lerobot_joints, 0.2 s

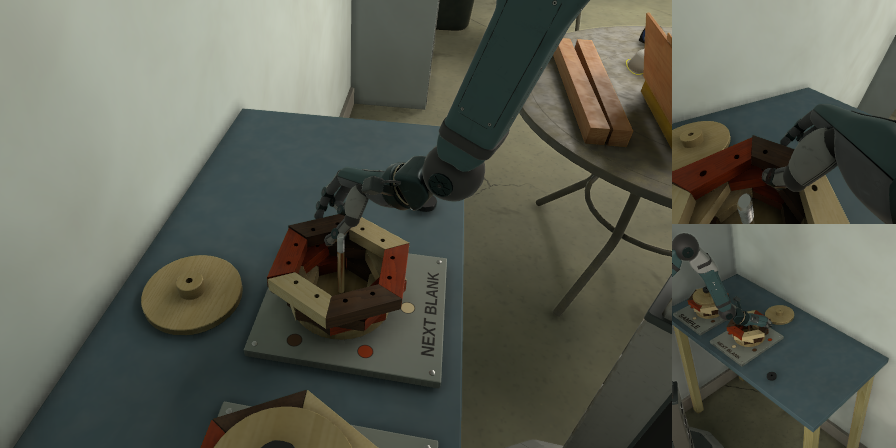R joints 81 45 120 -37 47, 181 -556 105, 49 -30 -82, -46 -89 5, 27, tips 16 18 124, 14 76 125, 7 44 66. Torso joints 759. Base. Camera 590 -130 631, -53 -53 -66, -70 72 -1
{"j1.pos": 81.3, "j2.pos": 45.2, "j3.pos": 120.3, "j4.pos": -37.3, "j5.pos": 47.1, "grip.pos": 28, "thumb_x.pos": 16.1, "thumb_y.pos": 18.0, "thumb_z.pos": 124.3, "index_x.pos": 14.5, "index_y.pos": 75.5, "index_z.pos": 125.5, "middle_x.pos": 6.6, "middle_y.pos": 43.7, "middle_z.pos": 66.2, "t1.pos": 758.8, "forward.pos": 0.0, "left.pos": 0.0, "turn_left.pos": 0.0}

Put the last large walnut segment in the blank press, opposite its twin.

{"j1.pos": 81.2, "j2.pos": 39.1, "j3.pos": 121.3, "j4.pos": -29.9, "j5.pos": 45.7, "grip.pos": 17, "thumb_x.pos": 15.4, "thumb_y.pos": 25.5, "thumb_z.pos": 124.3, "index_x.pos": 15.4, "index_y.pos": 68.5, "index_z.pos": 125.4, "middle_x.pos": 6.5, "middle_y.pos": 43.6, "middle_z.pos": 74.1, "t1.pos": 759.1, "forward.pos": 0.0, "left.pos": 0.0, "turn_left.pos": 0.0}
